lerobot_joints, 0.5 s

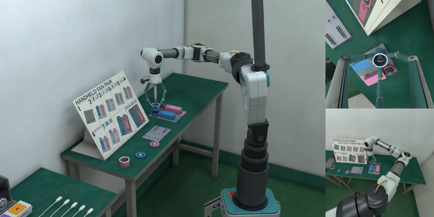R joints 82 64 -67 101 -96 100 -56, 521 -312 66, 0 -1 -100, 1 -100 1, 41, tips 0 -25 198, 23 14 199, -24 15 199. Torso joints 242. Base. Camera 551 1823 1097, -3 -90 -44, -100 3 0
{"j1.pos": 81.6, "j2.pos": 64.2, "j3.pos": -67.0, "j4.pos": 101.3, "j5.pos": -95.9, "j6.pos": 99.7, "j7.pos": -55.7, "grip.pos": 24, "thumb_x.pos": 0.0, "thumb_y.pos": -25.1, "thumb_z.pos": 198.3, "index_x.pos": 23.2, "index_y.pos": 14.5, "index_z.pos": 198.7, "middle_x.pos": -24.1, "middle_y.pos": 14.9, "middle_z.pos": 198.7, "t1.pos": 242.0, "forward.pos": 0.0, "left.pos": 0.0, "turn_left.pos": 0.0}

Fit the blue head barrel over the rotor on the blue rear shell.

{"j1.pos": 80.4, "j2.pos": 64.2, "j3.pos": -67.5, "j4.pos": 101.5, "j5.pos": -96.9, "j6.pos": 98.4, "j7.pos": -55.7, "grip.pos": 15, "thumb_x.pos": 0.0, "thumb_y.pos": -5.1, "thumb_z.pos": 193.3, "index_x.pos": -6.8, "index_y.pos": -0.5, "index_z.pos": 187.7, "middle_x.pos": 4.8, "middle_y.pos": -3.0, "middle_z.pos": 187.9, "t1.pos": 242.0, "forward.pos": 0.2, "left.pos": 0.0, "turn_left.pos": 0.0}
